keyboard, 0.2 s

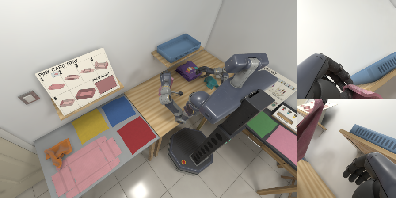R 503 1024 1016, -73 69 2, -69 -73 5, 47, tips 15 16 125, 21 78 126, 4 78 126, -13 79 122, -27 81 109. L 170 829 816, 13 53 84, 5 84 -54, 2, tips 14 -43 121, 21 -60 125, 4 -60 125, -13 -56 122, -28 -57 109. Base. Camera 1225, 2 81 58, 100 -2 0

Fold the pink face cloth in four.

R> a13 s15 i1 q6 j2 x1 L> a8 r5 s3 q1 x2
